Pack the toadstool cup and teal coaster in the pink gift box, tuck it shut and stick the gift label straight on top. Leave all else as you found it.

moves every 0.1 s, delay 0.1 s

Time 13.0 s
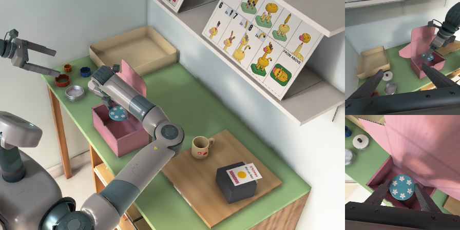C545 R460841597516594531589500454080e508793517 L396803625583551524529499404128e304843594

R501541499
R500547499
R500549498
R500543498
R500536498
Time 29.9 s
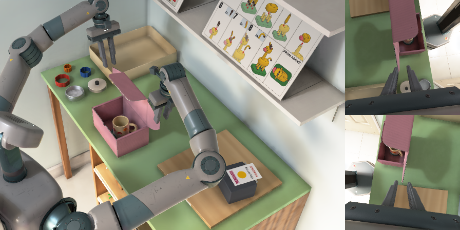C545 R501817566487597518583500556030e538784480 L446816643513597479417499444028e371779612

L501500500501500500500
L500499498
hold
hold
hold
R498508501 L503508498500501500500
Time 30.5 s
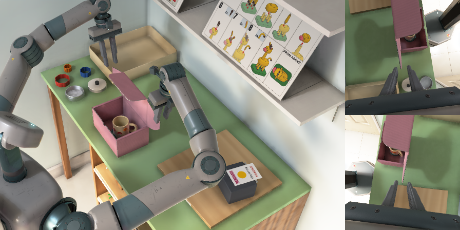C545 R501817566487597518583500556030e538784480 L447817645513597482417500444031e372778612

R496516503500501500500 L505517498
R495523504 L506524497
R496523504 L505524496
R496519503 L502519495
R497513502 L501513495
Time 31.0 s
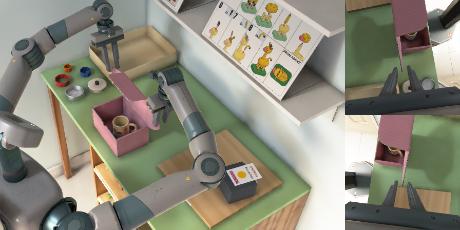C545 R500824567487597518583500556030e538787481 L449824645512597481417500444031e372782612

R498507500
R499503499500500500470 L500502498500500500469
hold
hold
hold
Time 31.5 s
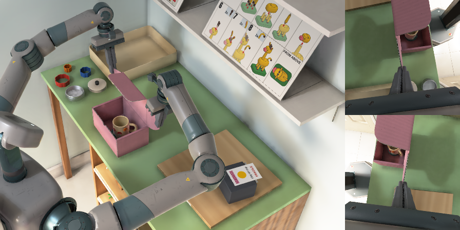C545 R499827568487597518583500556002e538790481 L449827644512597481417500444002e371784613

R499499498500502500500 L499499498500499500500
R495499495500509500500 L495499494500492500500
R489499492500518500500 L490499490500483500500
R481499490500527500500 L485499484500473500500
R475499489500534500500 L483499479500466500500
R470499492500540500500 L483499474500460500500
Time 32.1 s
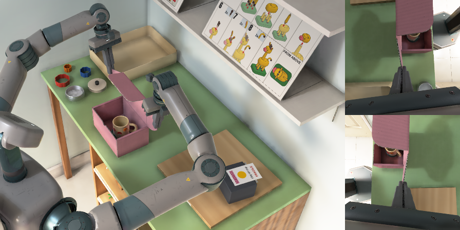C545 R496827566491597520591500541002e538789480 L446827642515598484427500432002e364785614

R466499495500544500500 L485499470500455500500
R464499499500547501500 L488499466500452500500e464496498
R462499504500549501500 L492499464500451500500e472493497
R463499509500549501500 L497499463499452500500e483491497
R466499513500548501500 L502499464499453500500
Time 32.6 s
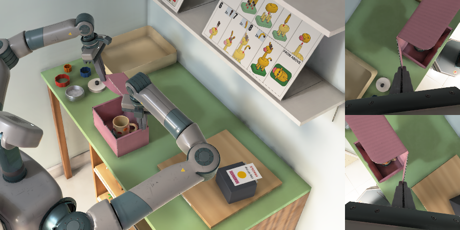C545 R483827565505597522598500478002e533782487 L440827630522597497483501401002e345785614

R470499516500545501500e463475535 L506499466499455500500
R474499518500541501500e462472531 L509499469500458500500
R479499517500535500500e466477526 L511499474500464500500
R484500515501529500500e471486523 L510500479500471499500
R487503508503519497500 L505503485502481496500
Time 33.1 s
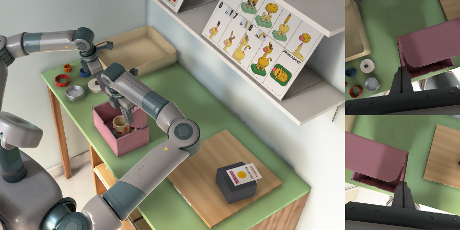C545 R471827572517597514564500423002e518772502 L442827617520597511545500411002e346780613

R490507501506509492500 L498507489505490492500
R489513495510502486500 L492513491509497486500
R488518491513500482500 L488517491512500483500
R489521490514499480500 L488521492514501480500
R490522491514498479500e475489514 L489522493515502480500
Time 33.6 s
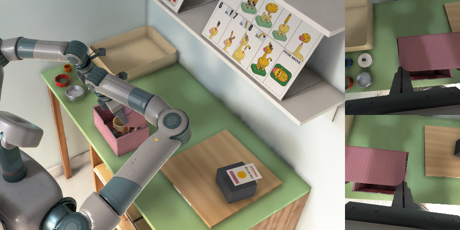C545 R466831573533592520551501414002e511768508 L441831612532592523560499420002e338783613

R494521491512497481500e471483513 L492520495513503483500
R497517493509496485500e475485510 L494516496511503487513
R499510494506497491500 L496509497507503493500
hold
hold
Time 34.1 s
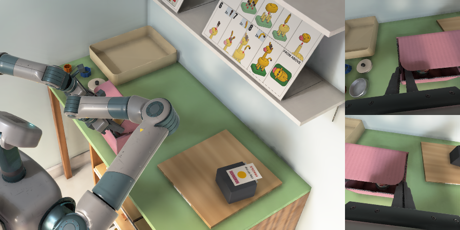C545 R463839571555576536555500416002e500762513 L437839611555575537556499417015e320795610

L499499497
L492501493
L485501489500502500506
L479493489500511499500
L478482493500521498508
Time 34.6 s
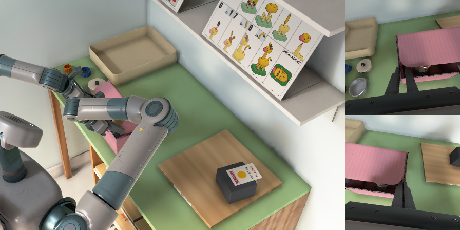C545 R464839570555576536555500416002e500762513 L435840609555575536556500417021e318795610

L480471498500530496500
L485466503500534495500
L489463506500535494509e469498481
L494462506501536494500
L497460505501537494500
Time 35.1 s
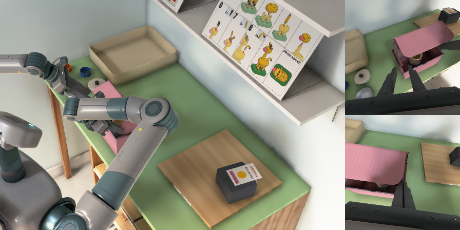C545 R463839570555576536555500416002e500762513 L428830609568573512520498402038e299796601

L508458502501539494506e521502513
L526454498501542493500
L544454491500545493506
L556456484500547493500
L557467475501545493500
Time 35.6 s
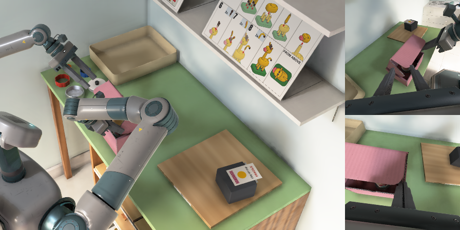C545 R463839570555576536555500416002e500762513 L433812611569567472463499407050e310795606

L550485464501539494500
L538501459501531495500
L526509462501522497500
L516509473501514497500
L508505484500507499500
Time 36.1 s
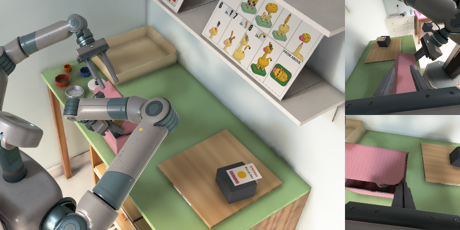C545 R463839570555576536555500416002e500762513 L452806597549562439421504439050e343795615

L504502493500503499500
hold
hold
L500499499
hold
hold
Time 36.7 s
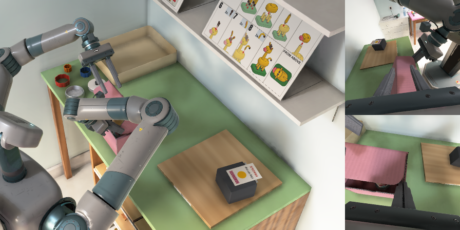C545 R463839570555576536555500416002e500762513 L454808594546561436417505445050e347796615

hold
L500499499
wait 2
L502507502501501500500e503501500
L505515504501502499500e507506501
L508522506e508509501
L510524506
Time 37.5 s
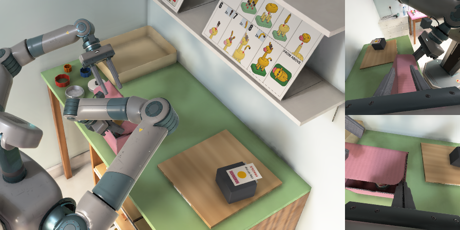C545 R463839570555576536555500416002e500762513 L455811595546562436416506446050e347797615

L510524505
L509522505
L508520504
L507516503
L505512501
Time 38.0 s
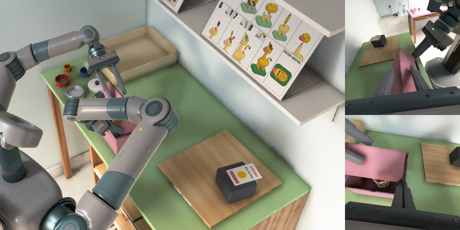C545 R463839570555576536555500416002e500762513 L459820598546561435416506446050e350801616

R500499499501500500513 L503508500501500500495
hold
hold
L500500499500500500497
hold
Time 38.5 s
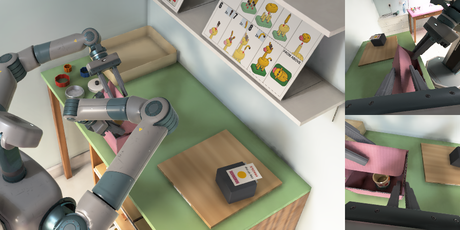C545 R463839570555575536555500416015e500762513 L460823598546562436416507447044e351803616

hold
R499498498 L500500498501500500500
R494491495 L498502497503500497500
R492482490500500500503e495486497 L495505495505500493500
R502470481e500466482 L491509493508500489500
R520463473500500501503e516460465 L488512491510500486500
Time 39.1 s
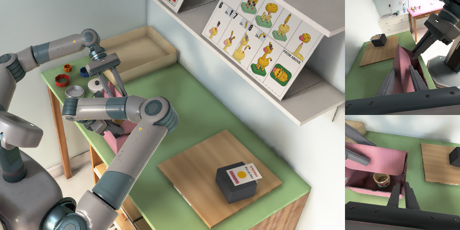C545 R462837569555575537555501416018e499760513 L460824598548561437416510447043e349804616

R543467469503499504500e545471446 L487514490512500483500
R561477468507499508500e569490431 L488516490512500482500
R569491472511498513500e581506419 L489516491513500482500
R570500475513497515500e583521410 L490517492512500483500
R568505477514497516500e576529402 L490518493512501483500
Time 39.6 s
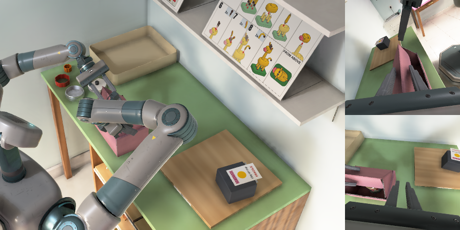C545 R482826557547577544556513418021e524752482 L454830595564556447423542451043e329812612

R566507478515496516500e569541396 L491518493512501483500
R566507479515496516503e557544390 L491516493506500492500
R566506479516496516500e546550386 L490510493494500510500
R568506478516496517500e532554385 L488504492482500528506
R571506477516496518500e520558386 L487498490473500540500
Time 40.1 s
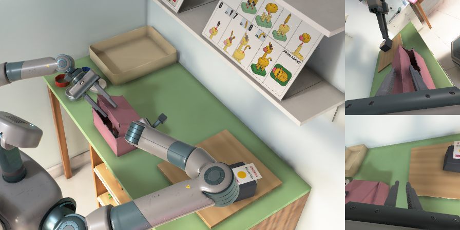C545 R507829549528574561554540426024e544765445 L451836593571551452430555455044e321816610

R574506476517496518500e507556393 L485497489472500543500
R576506475517496519500 L485502489480500532500
R575505475518496518503 L486510490
R569502477517497516500 L488515492
R561501480515498514500e490534457 L491516494
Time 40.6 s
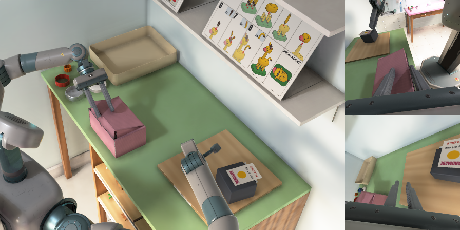C545 R537832539505562578543569442025e547788402 L446837589543561434416502446050e335810614

R556501482514498513500e493534473 L493515496e497506499
R553502484512498512500e495534482 L496513498e498505499
R551501484512498512500 L498511499e501501500
R550501483512497512500 L499509499e502503500
R553501482513497513503 L499507499
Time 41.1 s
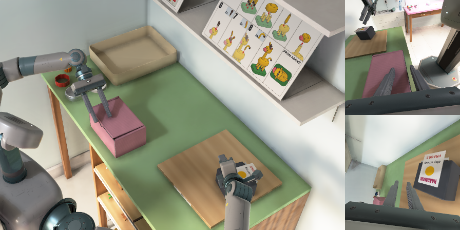C545 R561834530492545589530586459027e543802388 L443843588543562434416500446050e332812613

R558501481514497514500 L499503500500500500486
R562501480515497515500 L498495501
R564500478516497515500 L496484504500500500467
R557499480515497513500 L496477515499500500500
R547499483512498511500 L496475530498500499488
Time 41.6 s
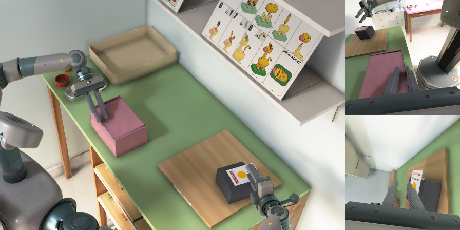C545 R586835521480524595512597478030e544811392 L443843588542562434416500446012e332812613

R530499490508499507500 L498481538497500498500
L499487538496500497500
R504499499 L499494527
L498497514
hold
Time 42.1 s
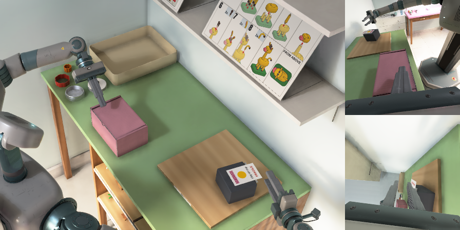C545 R599835517476510597502599490030e546817401 L443836602544558431416500446000e336810614

L499499501
R498499500
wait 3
R498498500
R497498500 L498500500
hold
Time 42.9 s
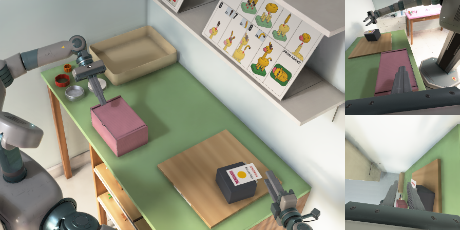C545 R599835517476510597502599490030e546817401 L443836603544558431416500446000e337811614

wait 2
L499499500
hold
R498500500
R498507502
R498517505
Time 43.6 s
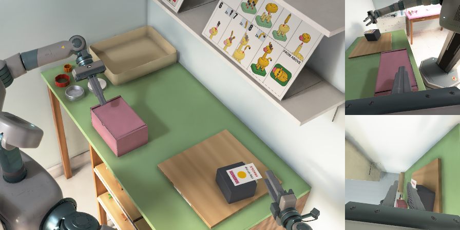C545 R598835517476510597502599490030e546817401 L443836603544558431416500446000e337811614

R497528511
R495534517
R492530523
R491520528
R490510531
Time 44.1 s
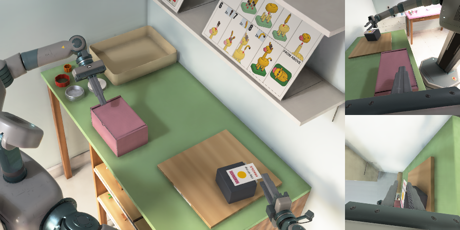C545 R597847523476510597502599490030e547822406 L443836603544558431416500446000e337811614

R490505531
R491503529
R492503526
R494502517
R496500509500500500470
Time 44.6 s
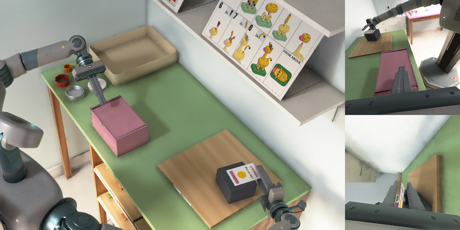C545 R594850536476510597502599490030e548826414 L443836603544558431416500446000e336811614

hold
hold
R499498499
R499498499
R499490499
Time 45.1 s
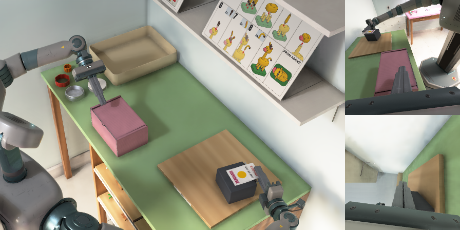C545 R594850537476509597502600492001e548827415 L443836603544558431416500446000e336811614

R499478500
R496462501e504477494
R489451504
R471456513500499499500
R450469524500497499500
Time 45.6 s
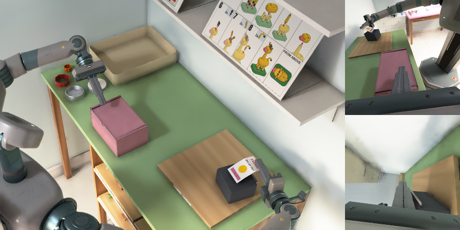C545 R592838538476510597502600490000e548821413 L443836603544558431416500446000e336811614

R434483533501496499500
R427491537502496500500
R425495537502496500500
R424496537502496500500e501505513
R424497537502495499500e502504520
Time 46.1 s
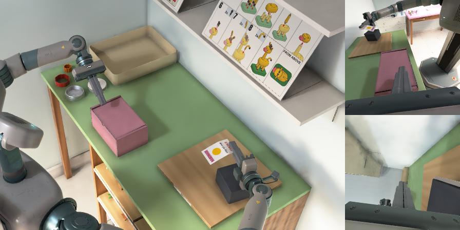C545 R565832553472509596503600492000e548819411 L443836603544558431416500446000e337811614

R424497537502495499500e502506525
R425497537502495499500e502507530
R424496537502495500500e501509533
R425496537502496500500e501507539
R424496537502496500500e500506543
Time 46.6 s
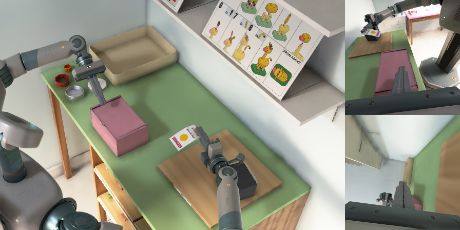C545 R531831571465506593505600495000e549821423 L443836603544558431416500446000e337811614

R425497537502496499500e499504547
R425496537502496499500e496506553
R425497537502496500500e494505555
R425496537502496500500e491505558
R425497537502495500500e488503562
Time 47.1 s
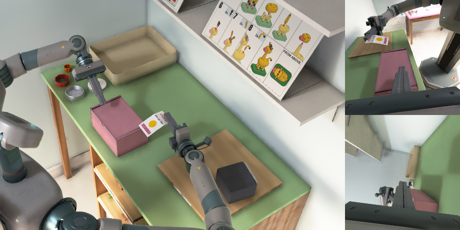C545 R500830588460504591506600498000e549823444 L443836603544558431416500446000e336811614

R425497536502495499500e485504561
R428496535502496499500e482505561
R433497532502497499500e480505557
R438499528501497499500e480505552
R456499520501498499500e483503539
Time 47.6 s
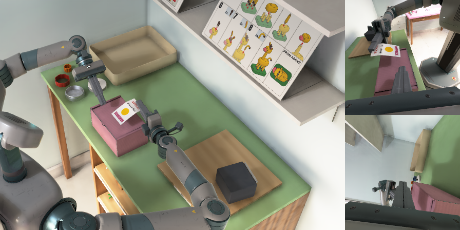C545 R475829602455501589506600502000e544824463 L443836603544558431416500446000e336811614

R477499510e490502521
R490498503e495502510
Re499501502
hold
hold
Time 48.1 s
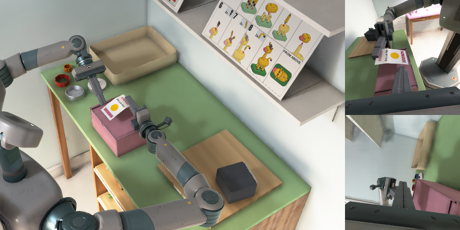C545 R466829606454501589507600502000e540824473 L443836603544557431416500446000e336811614

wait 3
R502499498
hold
R502499498
hold
hold
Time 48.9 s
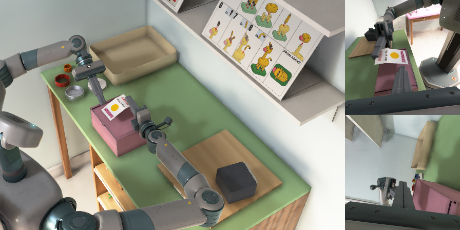C545 R467829606454501589507600502000e540824472 L442836603544557431416500446000e336811614

hold
R500507498
R500515498 L501499497
R500522498 L505500489500499500500e502499500
R500523498 L510502479500498500500e499500499
R500521498 L515505468500497500500e498501499
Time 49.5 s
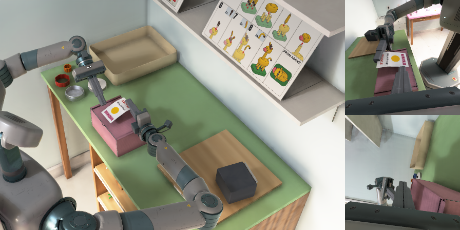C545 R467834606454501589507600502000e540828472 L443836602544557431416500446000e336811614

R500519497501501501500 L518510462500496500500
R500512498 L517515467
L513518477500498500500
R500500499500500500500 L507518488
L502515494
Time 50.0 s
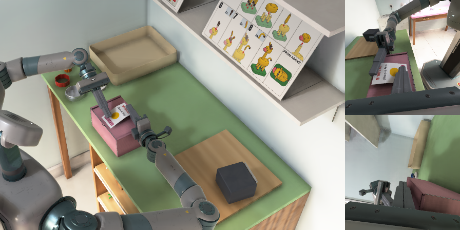C545 R467840606454500589506600503000e537837470 L449842590547558433418500443000e336812614

R500499499 L500510497
L500504499
hold
hold
hold
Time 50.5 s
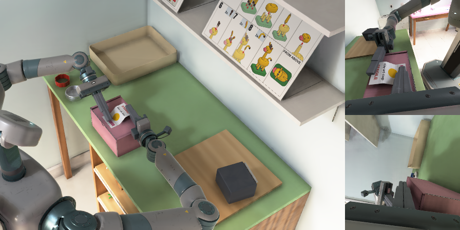C545 R467840606454501589506600502000e537836470 L450844589547557433418500442000e336814613

hold
R501498499500500500512
hold
hold
hold
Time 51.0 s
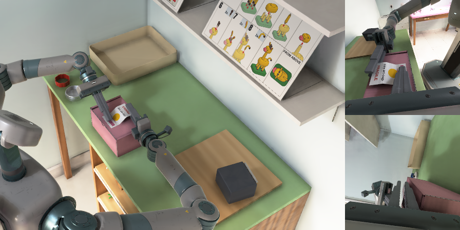C545 R467840606454501589506600502012e537836470 L450844589548557433418500442000e336814613

R504499502
R511498507
R522493507500500500507
R533484501
R541476485498500499514
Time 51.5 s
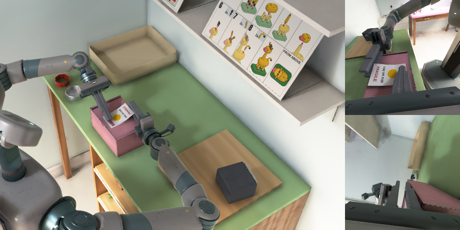C545 R471839608454501589506600502019e537835471 L450844589548557433418500442000e336814613

R543467467496500497500
R538465454492500494512 L500501499
R530469448490500492500 L501497500
R523476451489500492505 L506494504
R517483460490500493500 L514492510
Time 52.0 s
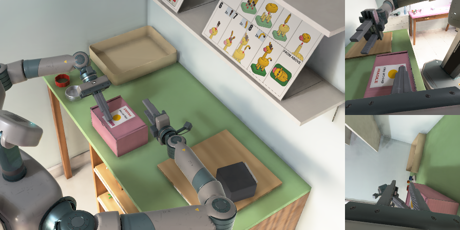C545 R487827593455511588513599494050e548812457 L450844589547557433418500442000e336814613

R511488471492500495500 L518495512
R506493484 L514503509
R502497492498499498500 L507508505
L502507501
R499499499 L501501501
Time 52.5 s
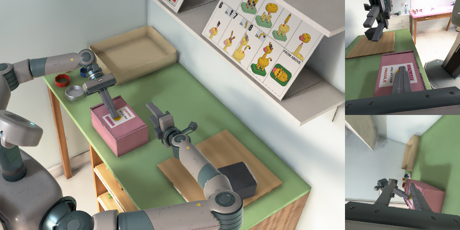C545 R490823584456521587518597486050e550791447 L455844593547557433418500443000e342814614

L502497500
L507494504
L515493510
L518496513
L514503509
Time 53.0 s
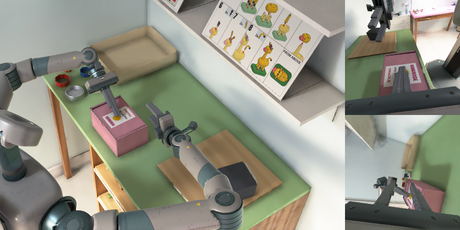C545 R490823584455521587518597486050e550791447 L459843596547557433418500443000e347814615

L507507504
L502506501
L500502500
L502498501
L507495504
